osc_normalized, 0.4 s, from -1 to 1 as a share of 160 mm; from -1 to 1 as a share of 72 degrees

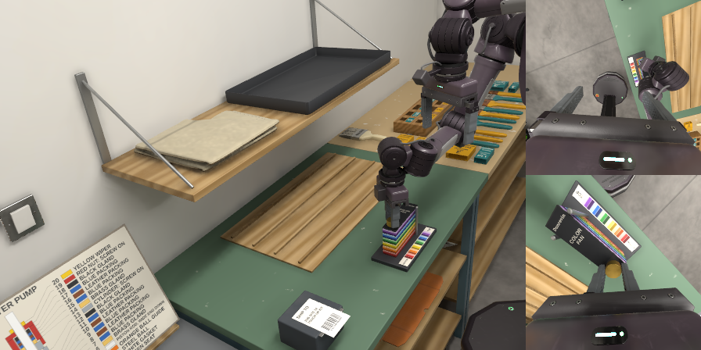R 528 -167 127, 0 0 -100, 31 95 0, 29. L 512 -5 445, 0 0 -100, 0 -100 0, 110. Base. Camera 1275 714 909, -35 -81 -47, -88 45 -13

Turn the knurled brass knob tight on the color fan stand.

[0.000, 0.000, 0.000, 0.000, 0.000, 0.003, 0.20, 0.000, 0.000, 0.000, 0.000, 0.000, 0.000, -1.00, 0.000, 0.000, 0.000]
